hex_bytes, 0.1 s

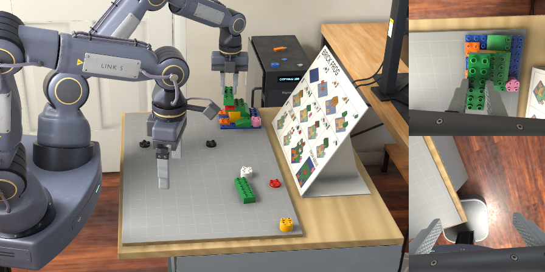R -64 743 1194, 0 100 0, -17 0 -99, 110. L 83 908 1918, -1 100 0, 100 1 -2, 25. Base. Camera 1031, 0 49 87, 100 -1 0

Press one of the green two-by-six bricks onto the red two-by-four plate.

80080080080080080000081080B8138047ED7D6FFF800800800
